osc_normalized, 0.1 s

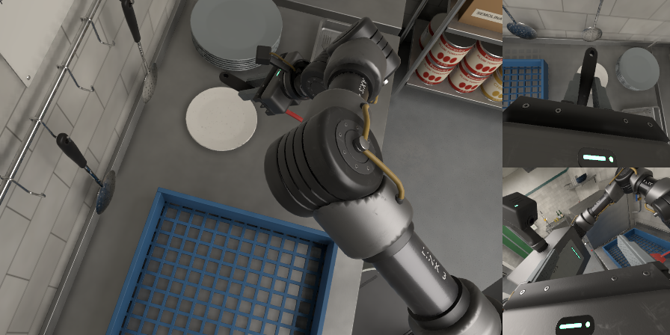R 375 -75 676, -49 86 -17, 87 46 -20, 110. L 670 284 369, 56 34 -75, 52 -86 0, 23. Camera 301 551 1116, 28 -23 -93, -51 -86 6

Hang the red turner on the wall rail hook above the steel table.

[0.000, 0.000, 0.000, 0.000, 0.000, 0.000, -1.00, -0.011, 0.114, 0.088, 0.010, -0.015, 0.054, 1.00]
